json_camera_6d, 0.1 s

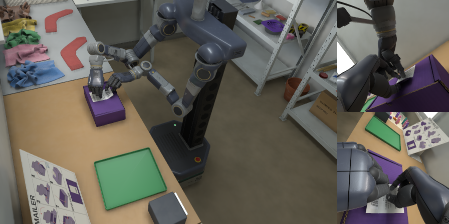R -356 -92 1422, -10 73 68, 11 69 -72, 1, tips 16 35 124, 16 59 126, 7 43 74, -10 40 66, -21 39 59. L -314 -118 1438, -60 80 6, 44 27 85, 10, tips 16 -28 125, 16 -63 125, 7 -43 74, -10 -41 65, -21 -39 60. Base. Camera 1087, 10 -69 -72
{"right": {"position": [-0.356, -0.092, 1.422], "rotation": [0.989, -0.006, 0.147, 0.111, 0.687, -0.718], "gripper": 0.001, "thumb": [0.016, 0.035, 0.124], "index": [0.016, 0.059, 0.126], "middle": [0.007, 0.043, 0.074], "ring": [-0.010, 0.040, 0.066], "little": [-0.021, 0.039, 0.059]}, "left": {"position": [-0.314, -0.118, 1.438], "rotation": [-0.663, -0.541, 0.517, 0.445, 0.271, 0.854], "gripper": 0.010, "thumb": [0.016, -0.028, 0.125], "index": [0.016, -0.063, 0.125], "middle": [0.007, -0.043, 0.074], "ring": [-0.010, -0.041, 0.065], "little": [-0.021, -0.039, 0.060]}, "base": [0.000, 0.000, 0.000]}

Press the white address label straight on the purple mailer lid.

{"right": {"position": [-0.357, -0.083, 1.431], "rotation": [0.989, -0.012, 0.144, 0.113, 0.688, -0.717], "gripper": 0.006, "thumb": [0.015, 0.031, 0.125], "index": [0.016, 0.059, 0.126], "middle": [0.007, 0.043, 0.074], "ring": [-0.010, 0.040, 0.066], "little": [-0.021, 0.039, 0.059]}, "left": {"position": [-0.308, -0.120, 1.440], "rotation": [-0.663, -0.540, 0.518, 0.445, 0.273, 0.853], "gripper": 0.008, "thumb": [0.016, -0.030, 0.124], "index": [0.016, -0.063, 0.126], "middle": [0.007, -0.044, 0.074], "ring": [-0.010, -0.040, 0.065], "little": [-0.021, -0.039, 0.060]}, "base": [0.000, 0.000, 0.000]}
